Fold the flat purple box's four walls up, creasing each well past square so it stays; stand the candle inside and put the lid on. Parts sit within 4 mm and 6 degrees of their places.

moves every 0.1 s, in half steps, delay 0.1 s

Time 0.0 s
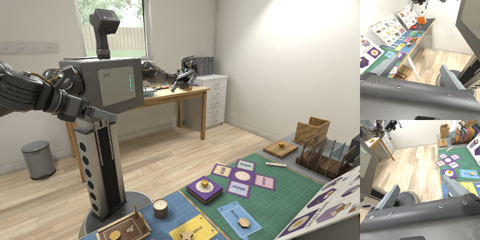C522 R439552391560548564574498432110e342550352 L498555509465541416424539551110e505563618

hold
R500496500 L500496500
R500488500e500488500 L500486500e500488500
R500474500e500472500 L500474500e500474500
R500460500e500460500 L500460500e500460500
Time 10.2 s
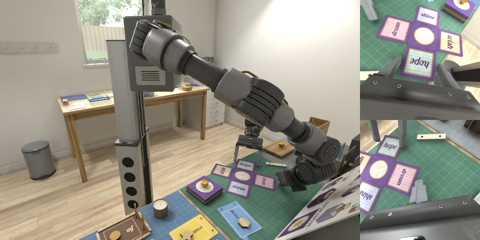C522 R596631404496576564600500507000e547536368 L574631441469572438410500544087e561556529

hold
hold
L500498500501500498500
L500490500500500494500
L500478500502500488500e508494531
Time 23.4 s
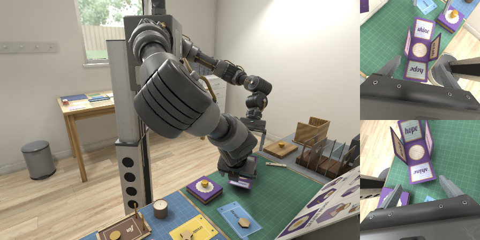C522 R550616394526583549589500454095e494523325 L572608437474583450411500546095e571540529

R500500500502500501460 L502500501500500500460
R503504497504500500460 L506494496495500502460
R504508491505500498460 L509488486489498507460
R506512485508500495460 L514488473484496509460
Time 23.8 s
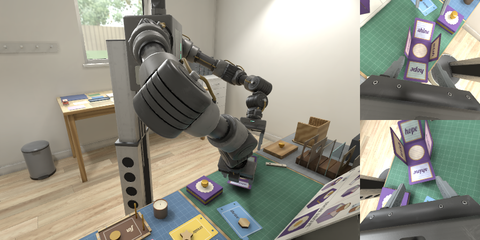C522 R550617394526582551589500454064e494523325 L573607436473581447411500546063e571540529

R508514479511498493460 L516490463484496509460
R510516478513498494460 L516494452485498507460
R510518478513498494465 L513500447488498504466
R510518478514498492500 L511506448492498504500
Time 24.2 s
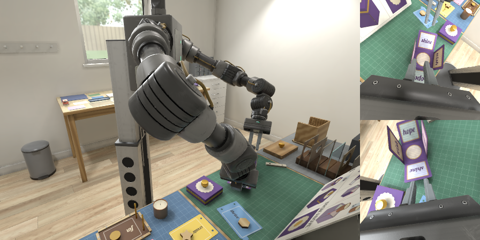C522 R552620390529576558589500455007e492524325 L576606428470573439410500544005e570541524

R508516479514498492500 L510508457492500504500
R508516484513500494500 L508512473495500502500
R509518493510500495500 L504518489
R511520504 L501518498
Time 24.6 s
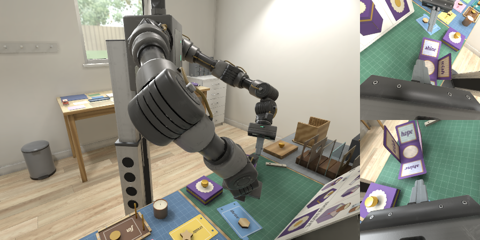C522 R554624386531570565590500456000e492527326 L577609421469571437410500544000e568540516

R510522514 L500514500
R511522521 L500508500
R511518523
R515506527
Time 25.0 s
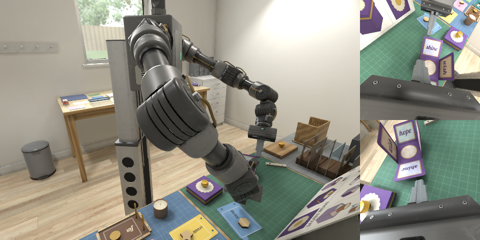C522 R556628390532569565590500456000e495531328 L578610421469570436410500544000e567541515

R519492530
R521470536
R520456537
R524454545504500500500
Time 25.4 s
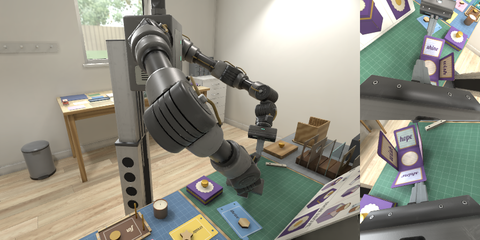C522 R560623397532569565590500456000e498531328 L578610421469570436410500544000e568541515

R525462554507500498500
R524480562508500496500e527510512
R521496563506500496500
R515512563505500498500
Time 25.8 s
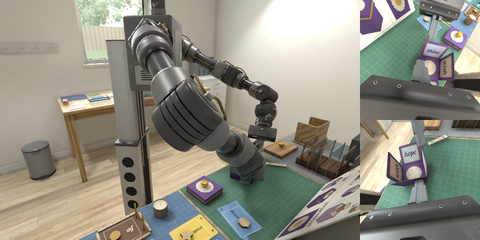C522 R564618408533566568590500456000e503533331 L578610421469570436410500544000e568541515

R510524559505500498500
R506536547
R505542538
R505540526
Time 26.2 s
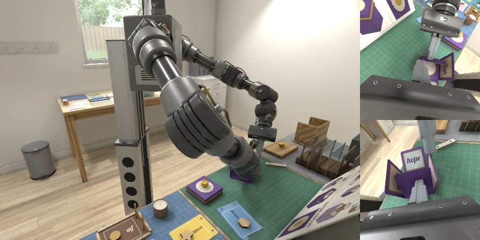C522 R566625418534564569590500456000e507540336 L578610421469570436410500544000e568541515

R504534517
R504524508
R502514505
hold
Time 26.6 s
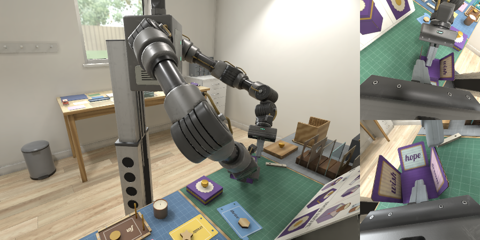C522 R566630421534564569590500456000e508544339 L578610421469570436410500544000e568541515

L497504501
L497502501
L500496500
L500488500
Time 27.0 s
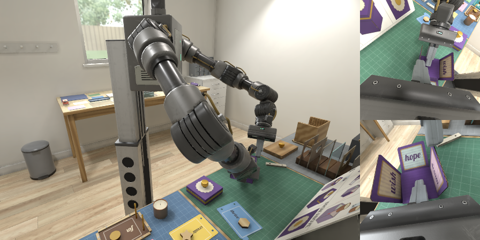C522 R566630421534564569590500456000e508544339 L577610421469571436410500544000e568541515

L501480503
R500504500 L503482514
L508486524
L510494536e506510536
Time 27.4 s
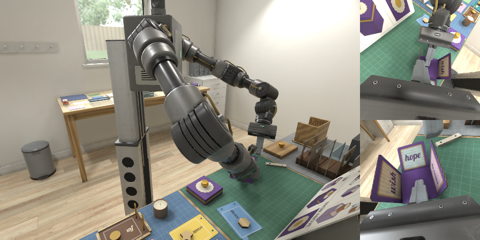C522 R566630421534563570590500456000e508544339 L578607424469571437410500544000e569540519

L511500545
L513506550
L515506551
L513506550
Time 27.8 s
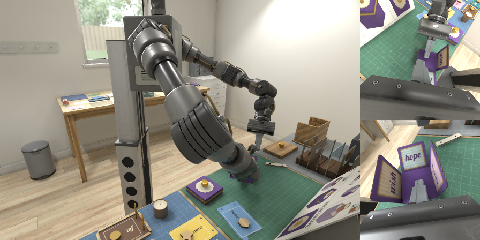C522 R566630421534563570590500456000e508544339 L581607433469571436410500544000e570542528

L513506552
L513508550
R500502500 L513510545
R498490495 L512518541
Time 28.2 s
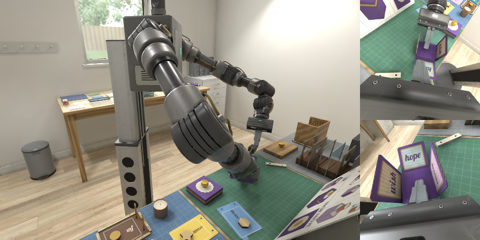C522 R566630421534563570590500456000e508544339 L583609443469571436410500544000e571543536

R493476489 L511524534
R489458477 L510528529
R484446468 L508532524497500501500
R481438459497500501500 L508534524
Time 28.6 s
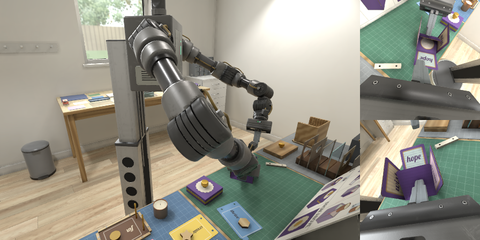C522 R565622417534564569590500456000e505539334 L585614449469570436410500544000e571544539

R482438457 L508534524
R500432466495498502500 L509532522
R520436482492498505500 L507532520
R549454506490500505500 L506530513
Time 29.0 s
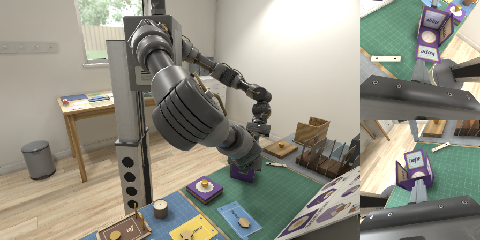C522 R564609410532567567590500456000e502529329 L587620453469570436410500544000e570546539

R564484522492500505500 L502526505e498502493
R551506523 L498522495e500500489
R527516512497500501500 L494518487e499500487
R507518503 L491516484e497502484
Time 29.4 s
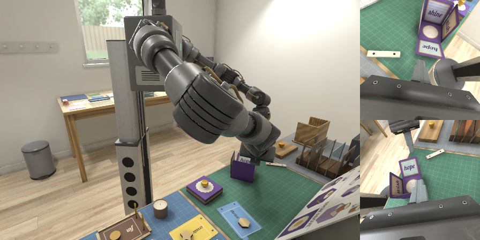C522 R574609414531570564590501456000e510530333 L587625453468570436410500544000e569546537

R500514500 L490512486e497502484
L495510492e498502489
L498508495e496502492
L499506497
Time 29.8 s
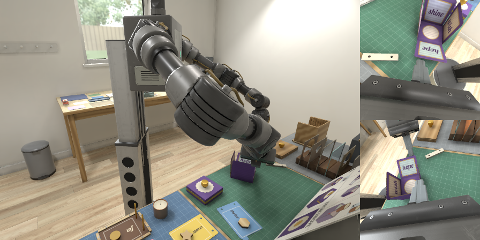C522 R574610414531570564590500456000e511531333 L585627451469570436410500544000e569547535

hold
hold
hold
L501502498
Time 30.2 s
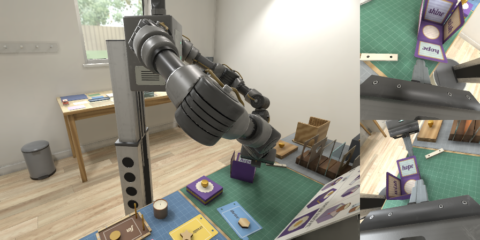C522 R574610414531570564590500456000e511531333 L585628450469570436410500544000e569547534

L500504496500498500500
L494500483
L489490472
L485472465497500501500
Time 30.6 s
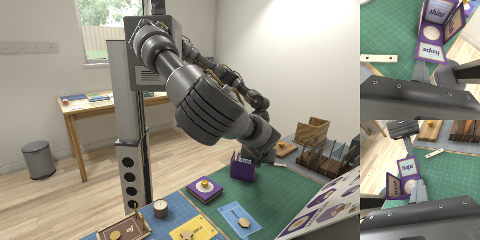C522 R574610414531570564590500456000e511531333 L584627448469570435410500543000e568547533

L484456462
L480454456497500501500
L475460448495500502500
L466478442492500504500
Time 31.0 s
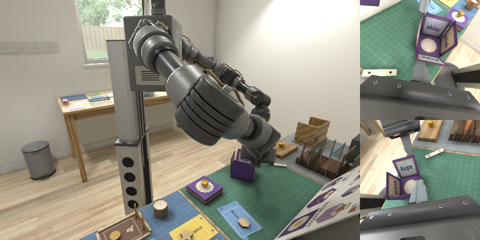C522 R574610414531570564590500456000e511531333 L580619439469568434410500543000e569546532

L460494442492500504500
L458514448495500502500
L459526455
L466538466497500501500
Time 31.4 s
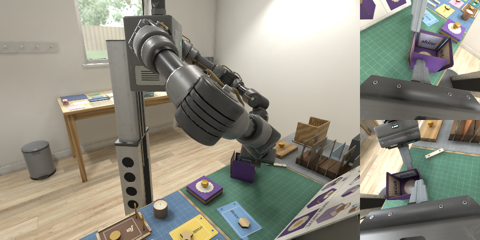C522 R574610414531570564590500456000e511531333 L572621428467565431410500543000e566549525

L474540473
L484540481
L490534486
L496524492
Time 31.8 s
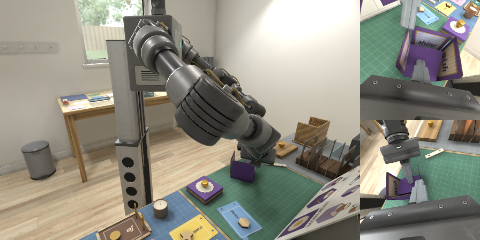C522 R574610414531570564590500456000e511531333 L568628424467564431410500543000e561553518

L498514495
hold
hold
R500498500
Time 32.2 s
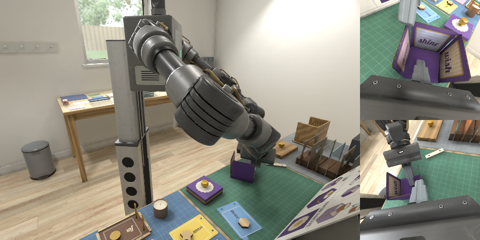C522 R574610414531570564590500456000e511531333 L568630423467564431410500543000e560553517

R499492502
R503482503500498500500
R502476501
R495478496
